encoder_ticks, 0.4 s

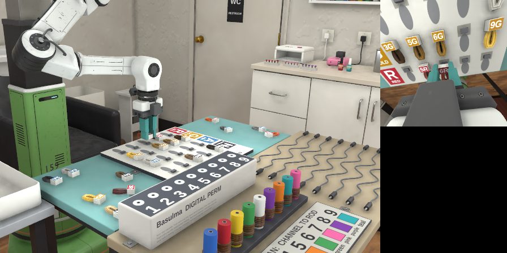R joints 71 67 -137 141 39 -83 83, 587 6 46, 0 0 -100, 0 -100 0, 24. Torso joints 531. Base. Camera 1502 -888 494, -60 73 -31, 77 64 2
2860,2807,485,3647,2489,1108,2992,24,531,0,0,2048

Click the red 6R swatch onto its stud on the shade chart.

2859,2810,474,3636,2481,1123,2991,0,531,0,0,2048
